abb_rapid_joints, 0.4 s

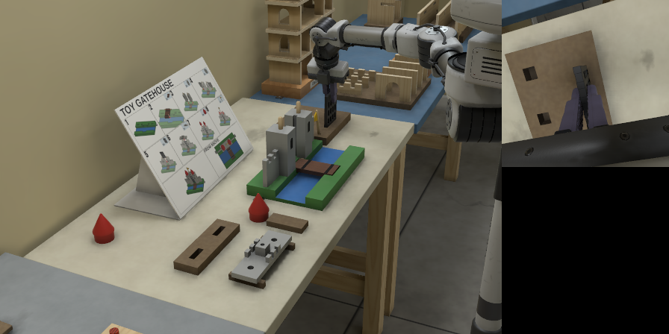R joints 59 95 -99 56 -97 81 78, 823 -408 107, 5 -27 -96, -98 -18 -1, 8. Torso joints 665. Base. Camera -174 1211 839, 56 -69 -45, -79 -62 -4
MoveAbsJ [59.1,94.5,-99.1,56.2,-96.7,81.1,78.2], vmax, fine, tool0;
g_MoveTo 8.4;
Set_torso [665.1];
Set_base [0.0,0.0,0.0];

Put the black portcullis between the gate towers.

MoveAbsJ [61.5,99.5,-96.6,61.7,-94.2,85.5,80.2], vmax, fine, tool0;
g_MoveTo 0.4;
Set_base [0.0,-0.2,0.0];
